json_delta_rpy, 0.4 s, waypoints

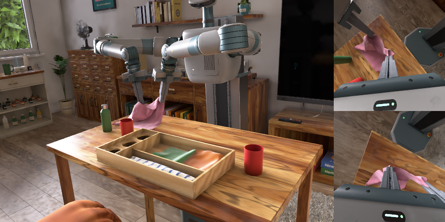R 414 -250 96, -7 11 -99, -29 95 12, 2. L 408 -103 124, -9 -37 -92, -88 46 -10, 2. Base. Camera 1425 802 460, -73 -63 -28, -64 77 -6

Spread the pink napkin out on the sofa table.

{"right": {"position": {"x": 31.0, "y": -10.8, "z": 56.8}, "rotation": {"roll": 2.5, "pitch": 3.4, "yaw": -3.2}, "grip": 0.03}, "left": {"position": {"x": 34.9, "y": -7.3, "z": 44.3}, "rotation": {"roll": 1.8, "pitch": -1.3, "yaw": -0.1}, "grip": 0.00}, "base": {"forward": 0.0, "left": -0.1, "turn_left": 0.0}}
